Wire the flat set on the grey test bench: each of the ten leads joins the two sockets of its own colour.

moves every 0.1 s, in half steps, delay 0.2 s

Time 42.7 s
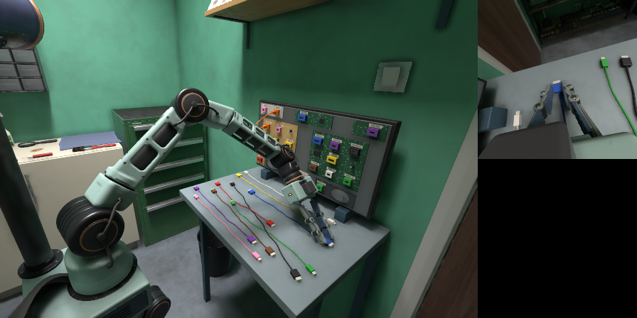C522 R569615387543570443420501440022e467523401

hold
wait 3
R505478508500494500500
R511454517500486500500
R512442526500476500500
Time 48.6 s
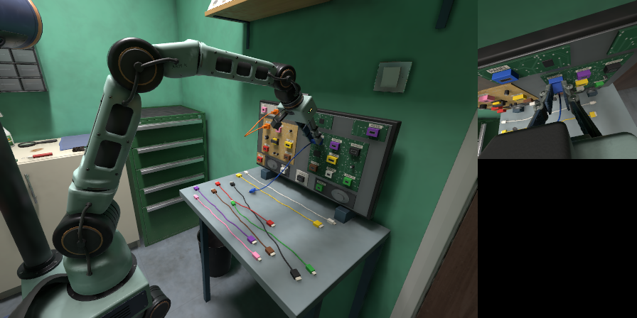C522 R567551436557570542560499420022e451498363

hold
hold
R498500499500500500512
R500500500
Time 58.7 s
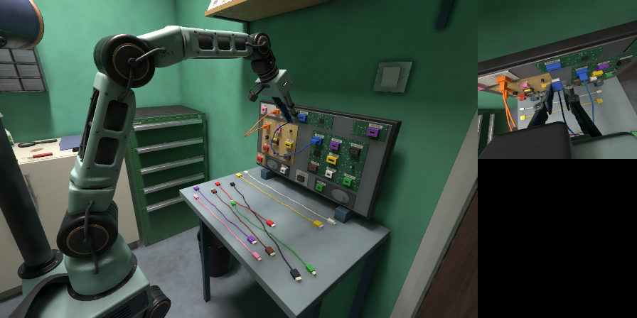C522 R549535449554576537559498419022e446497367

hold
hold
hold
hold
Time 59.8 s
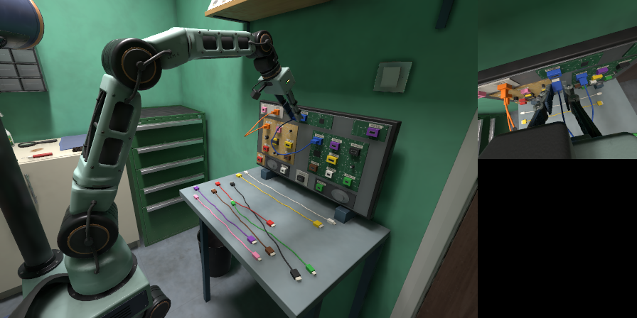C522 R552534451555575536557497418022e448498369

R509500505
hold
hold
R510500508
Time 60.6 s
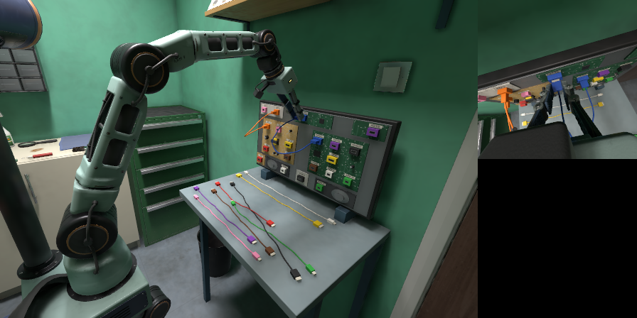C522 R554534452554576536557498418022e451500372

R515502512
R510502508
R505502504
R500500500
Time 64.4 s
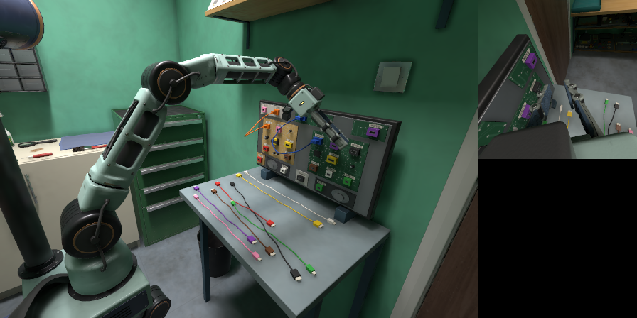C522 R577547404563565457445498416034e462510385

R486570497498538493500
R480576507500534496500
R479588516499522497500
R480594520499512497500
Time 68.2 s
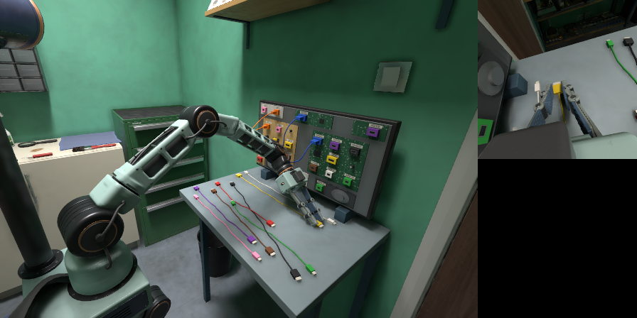C522 R569615408547562437420501441022e472533406

R457444558
R453438563
R451434569
R451434569
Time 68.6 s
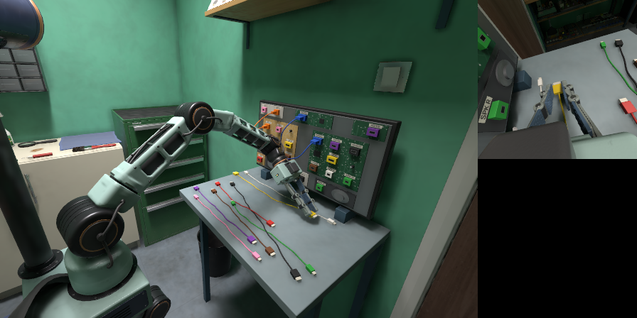C522 R560605419547562437420501440022e466530409

R452436565
R450438565
R445452556
R445474537e478492507
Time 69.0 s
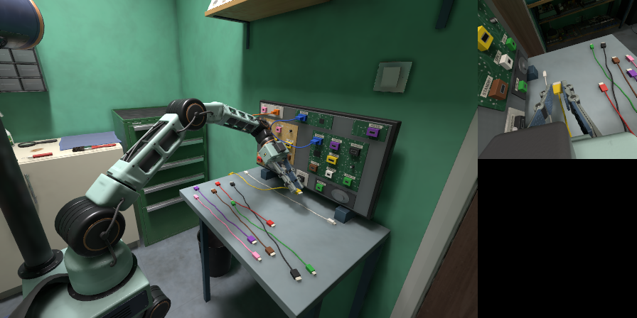C522 R551592432547562437420501440022e460530413

R467506498498488499500
R490534464499474502500
R507536447501466503500
R517528449501462503500
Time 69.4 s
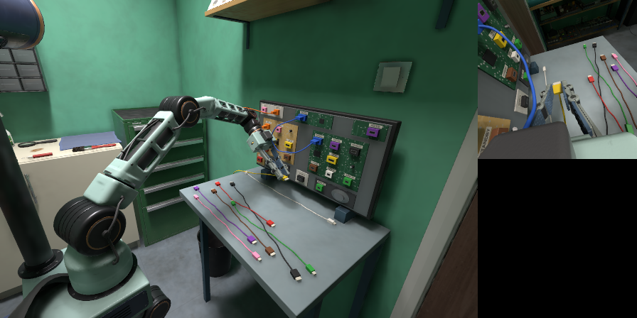C522 R542589436551561440424500436022e454522410

R523520451501462503500
R527512452501464503500
R528504455501464503500
R529500457499464502500
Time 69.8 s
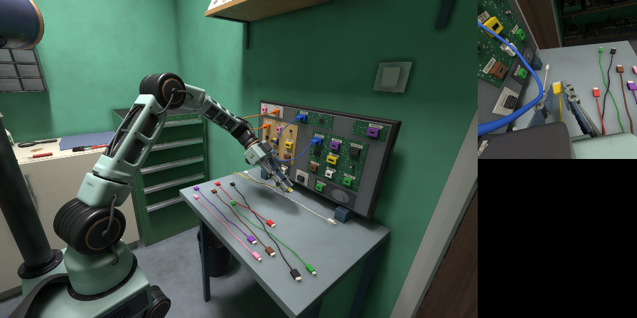C522 R547595424567562459447500415022e449509396

R530494460499464502500
R529488462499464502500
R529480464502464501500
R527474468502462501500
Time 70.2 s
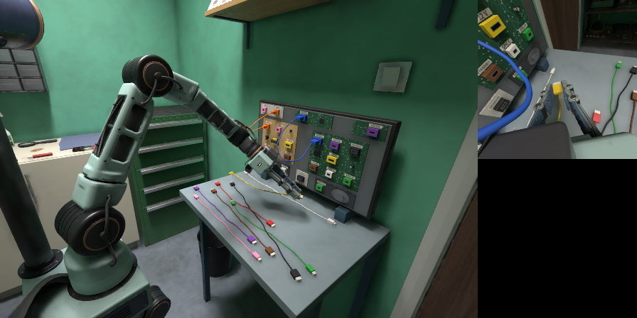C522 R552594416574563476470499405022e445501384

R530466464498464499500
R533462463498466499500
R523460485500464500500
R519456490500466500500
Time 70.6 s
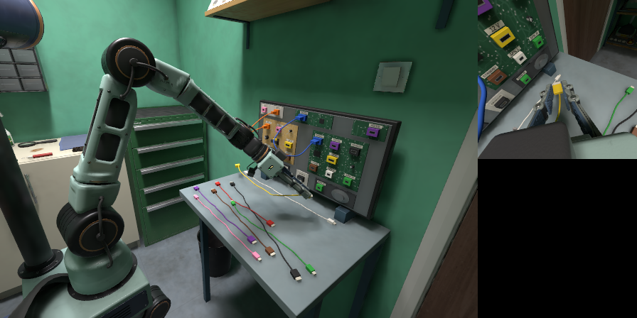C522 R558589410577563498498499400022e441496371

R515462499500470500500
R513468505500474500500
R511470504500476500500
R511472506500476500500
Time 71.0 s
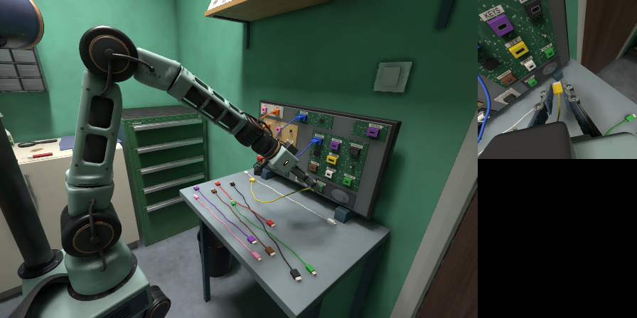C522 R562580408576563517522499402022e439494363

R509472510501476498500
R510472512503478499500
R511470515502476501500e519506462
R517464523500470500500
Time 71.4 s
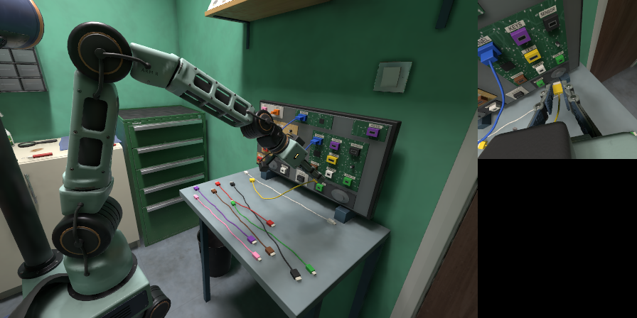C522 R564574410572563529538499408022e442494354

R518462530501470498500
R519464529503478499500
R514476525503488499500
R506490513
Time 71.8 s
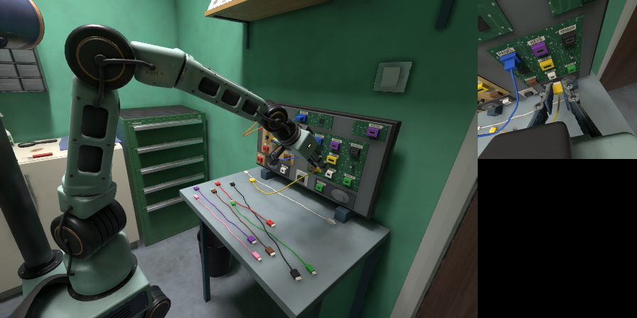C522 R568566415565562543555499417022e448496347

hold
hold
hold
hold
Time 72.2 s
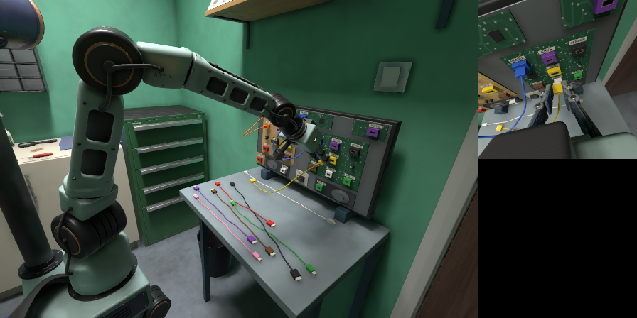C522 R569564417564562545558500418022e449497346

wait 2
R509500505498498499500
R515502510
R518504513499498502500
R518502513500498500500
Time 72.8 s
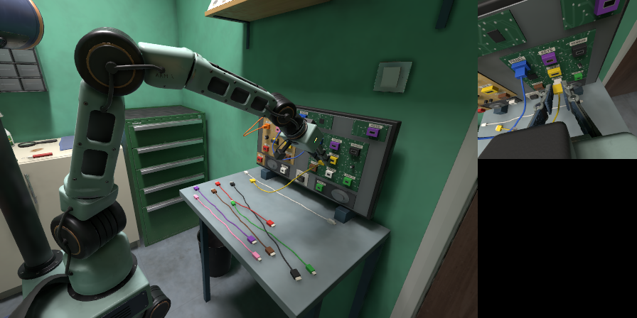C522 R570564418564562545559499419022e451497347

R518500513
R518500513
R517500513
R514502509
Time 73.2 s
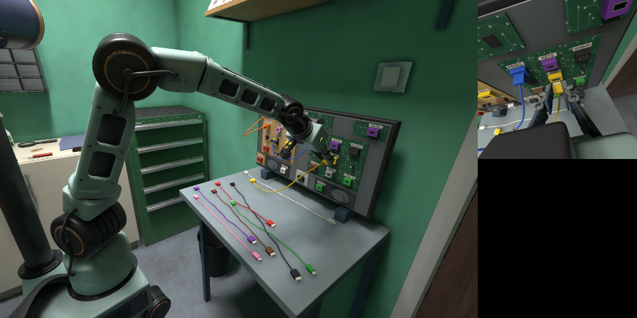C522 R574564421563562546559499420022e456499348

R509500505
hold
hold
hold
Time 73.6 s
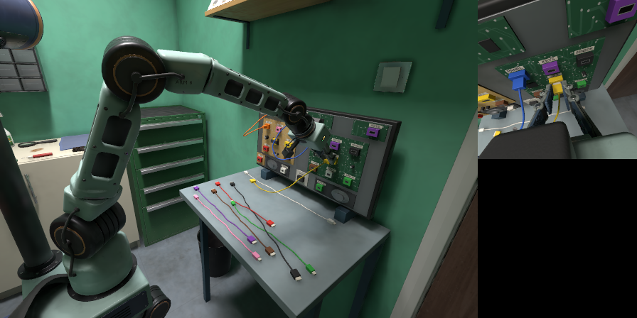C522 R576564422563563546559499420022e457500349

R512502509
R517502513
R522502517
R525502518
R522502517
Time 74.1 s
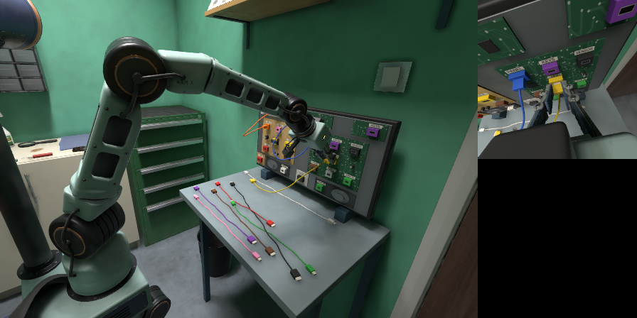C522 R577564423562564545559499420022e458500350

hold
R512502509
R505502504
R502502501
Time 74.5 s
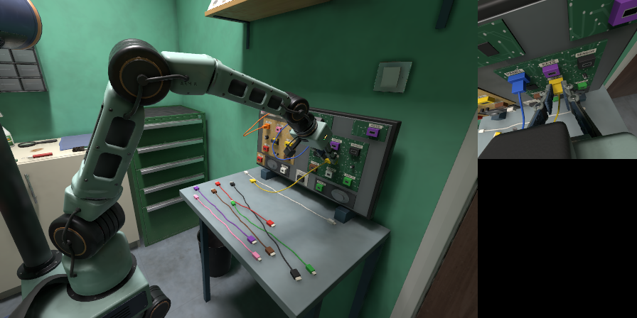C522 R577564423563563545559499420022e459501350

R496500499
R496500499
hold
hold
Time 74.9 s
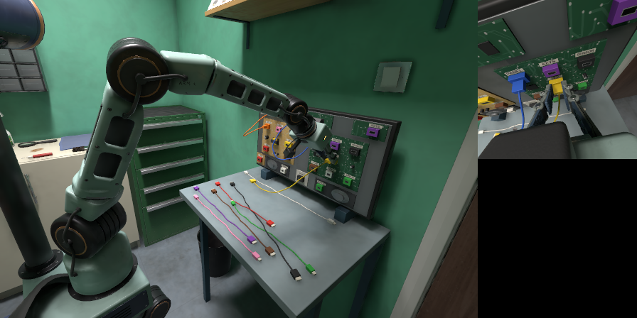C522 R577564423563562546559499420022e458500349

R498500499500498500512
R500500500
hold
R502500501
hold
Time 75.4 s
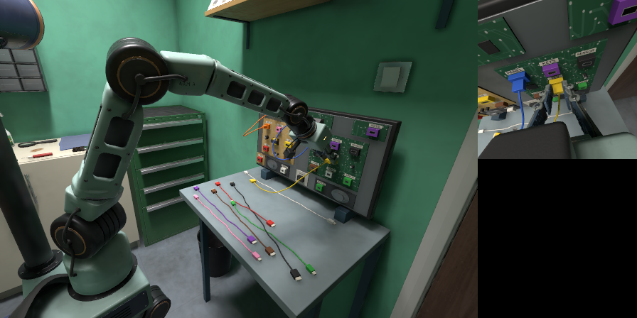C522 R577565423563562547560499420034e458500349

hold
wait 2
R479482488
R459462478
R448432491496492500500
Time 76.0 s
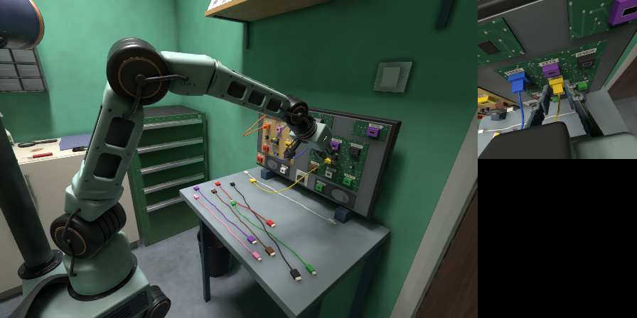C522 R577564423563562547560499420034e456500348

R451418511492482503496
R450408524490476505500
R449408528488472504500
R447410533488468504500
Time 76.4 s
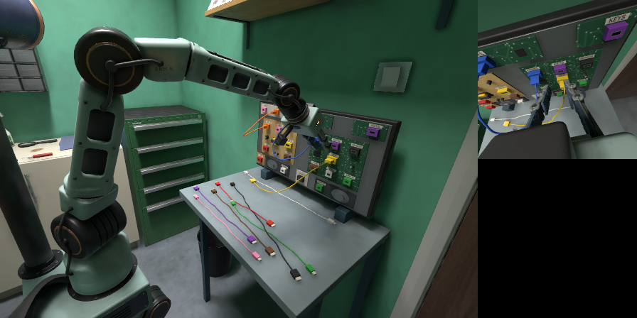C522 R566549422559564549566497425032e447496348

R444414535488466504500
R439424537485464505500
R435436542485464505500
R430460550488464504500
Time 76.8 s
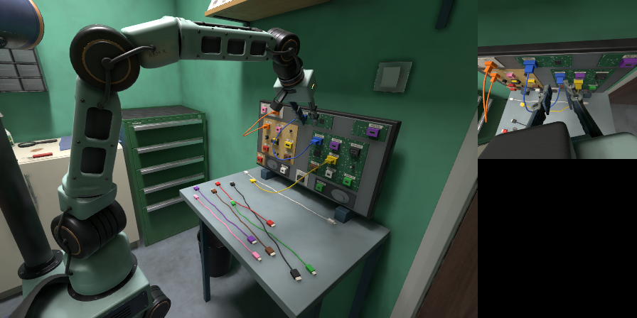C522 R554530429545571554582492443030e448496349

R428490554488464504500
R436524557485464505500
R447552555485464505500
R459572551488464504500
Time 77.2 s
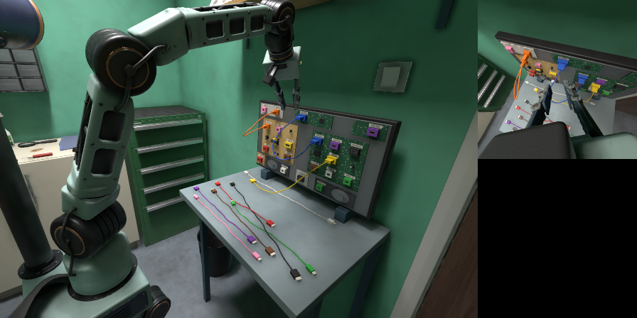C522 R538524440527578556594490468030e453498352

R465580547488464504500
R475586544488464504500e556530515
R479590544488464504500
R484594543488466504500
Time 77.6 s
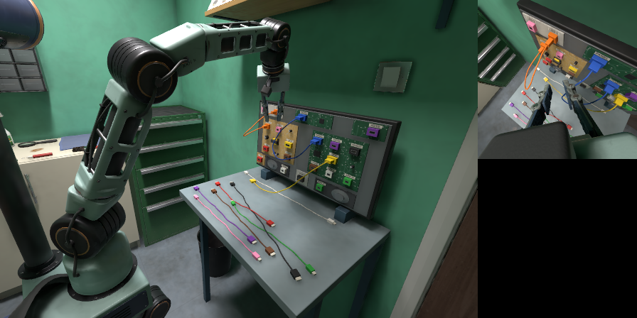C522 R530540451510585552599491495030e463503356

R485598546488466504500
R488598544489468502500
R489600545490472503500
R490596543493478502500
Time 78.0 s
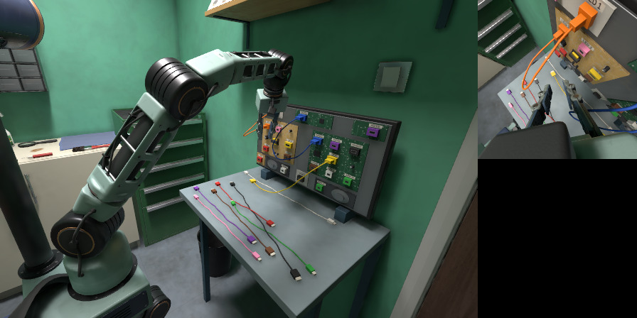C522 R526561461494589545597495523030e476513364

R490596543494482500500
R488598543
R486596542500498500500
R486592537
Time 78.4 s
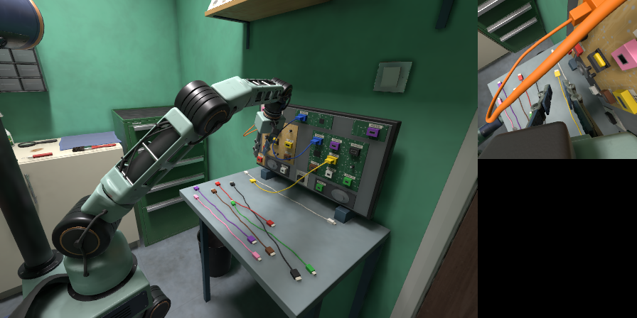C522 R524582470487592538592498538030e483522373

R488586536e519530518
R489568528e516526515
R493546519
R496524509
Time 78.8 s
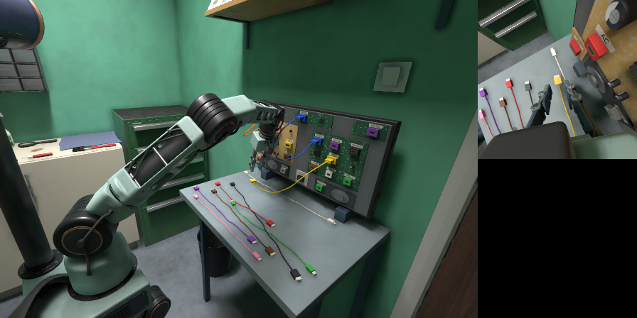C522 R521604479486591538592498539030e487528378

hold
hold
hold
hold
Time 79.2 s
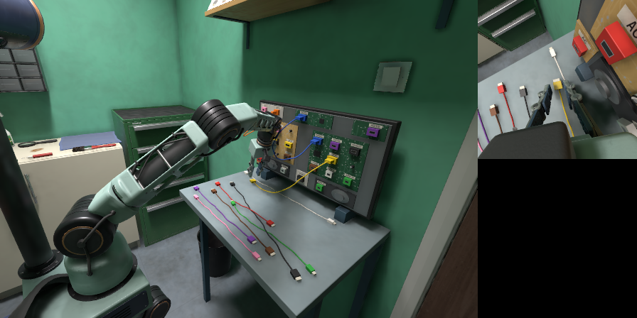C522 R520607480487591538592498538030e487529378

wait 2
R499506502
R499512504499500502500
R499520504499498502500
R499524502499498502500
R500524500499498502500
